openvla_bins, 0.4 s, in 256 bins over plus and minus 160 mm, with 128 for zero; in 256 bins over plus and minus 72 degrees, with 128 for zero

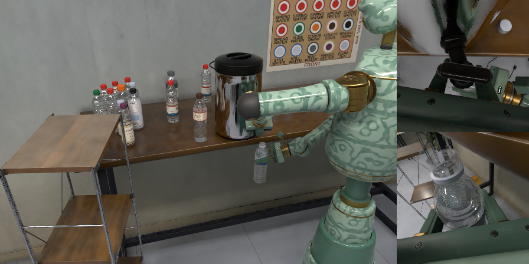R 281 124 1586, -93 26 24, 10 -47 88, 56. L 264 7 1532, 1 41 91, 100 -5 2, 40. Base. Camera 1839, -3 -88 -47

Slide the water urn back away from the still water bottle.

128 128 128 128 128 128 125 128 129 129 129 128 128 27 128 128 128
